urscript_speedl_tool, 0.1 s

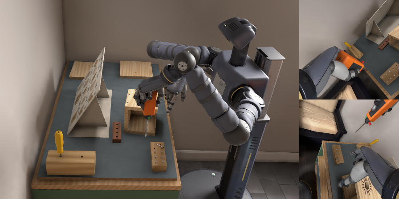R 178 861 1268, 0 100 0, -60 0 -80, 72, tips 15 -12 123, 15 105 124, 6 44 74, -10 40 66, -21 39 60. L 50 725 1060, -2 100 -4, 98 2 -20, 33, tips 32 -21 124, 23 -72 126, 6 -66 124, -10 -43 56, -22 -42 51. Base. Camera 1093, 4 55 83, 100 -8 0

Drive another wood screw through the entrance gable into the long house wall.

speedl(in_tool([0.000, 0.000, 0.000, 0.00, 0.00, 0.00]), a=5) # right
rq_move(64) # right
set_thumb([0.000, 0.000, 0.000]) # right
set_index([0.000, 0.000, 0.000]) # right
set_middle([0.000, 0.000, 0.000]) # right
set_ring([0.000, 0.000, 0.000]) # right
set_little([0.000, 0.000, 0.000]) # right
speedl(in_tool([0.005, -0.004, 0.002, 0.00, 0.00, 0.00]), a=5) # left
rq_move(207) # left
set_thumb([0.000, 0.000, 0.000]) # left
set_index([0.000, 0.000, 0.000]) # left
set_middle([0.000, 0.000, 0.000]) # left
set_ring([0.000, 0.000, 0.000]) # left
set_little([0.000, 0.000, 0.000]) # left
set_base([0.000, 0.000, 0.08])
